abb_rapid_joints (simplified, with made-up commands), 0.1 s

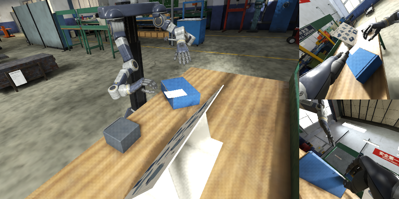R joints 14 34 48 51 -107 100 73, 570 -284 95, 64 62 -45, 25 39 89, 22, tips 15 28 124, 21 65 125, 4 65 125, -12 66 121, -27 68 109. L joints 32 57 -75 102 43 -64 21, 514 -1 155, 15 -12 -98, -75 63 -19, 30, tips 55 -104 74, 27 -143 97, 4 -153 102, -18 -145 98, -39 -120 88. Torso joints 576. Base. Camera 1202 -769 521, -69 49 -53, 61 78 -8
T_ROB_R: MoveAbsJ [14.1,34.0,47.6,51.3,-107.0,100.0,73.2], v10, fine, tool0;
T_ROB_R: g_MoveTo 22.1;
T_ROB_R: Set_thumb [15.3,28.2,124.3];
T_ROB_R: Set_index [21.3,65.2,125.2];
T_ROB_R: Set_middle [4.3,65.4,125.4];
T_ROB_R: Set_ring [-12.2,66.1,121.5];
T_ROB_R: Set_little [-27.5,67.6,108.9];
T_ROB_L: MoveAbsJ [31.9,57.4,-74.8,101.8,42.7,-63.9,21.0], v10, fine, tool0;
T_ROB_L: g_MoveTo 29.6;
T_ROB_L: Set_thumb [55.1,-103.8,74.4];
T_ROB_L: Set_index [26.9,-143.4,97.1];
T_ROB_L: Set_middle [4.3,-153.4,102.3];
T_ROB_L: Set_ring [-18.1,-144.8,97.7];
T_ROB_L: Set_little [-39.2,-120.5,88.4];
Set_torso [576.4];
Set_base [0.0,0.0,0.0];

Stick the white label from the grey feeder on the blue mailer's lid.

T_ROB_R: MoveAbsJ [14.1,34.1,47.5,51.1,-107.1,99.9,73.1], v100, fine, tool0;
T_ROB_R: Set_thumb [15.2,28.2,124.3];
T_ROB_R: Set_index [21.2,65.0,125.1];
T_ROB_R: Set_ring [-12.2,65.3,121.5];
T_ROB_R: Set_little [-27.4,67.6,108.9];
T_ROB_L: MoveAbsJ [31.8,57.4,-74.8,101.7,42.8,-63.8,21.0], v100, fine, tool0;
T_ROB_L: g_MoveTo 29.7;
T_ROB_L: Set_index [27.1,-143.5,96.8];
T_ROB_L: Set_middle [4.2,-153.4,102.2];
T_ROB_L: Set_ring [-18.0,-144.5,97.9];
T_ROB_L: Set_little [-39.7,-122.8,84.9];
Set_base [-9.4,-60.0,4.9];
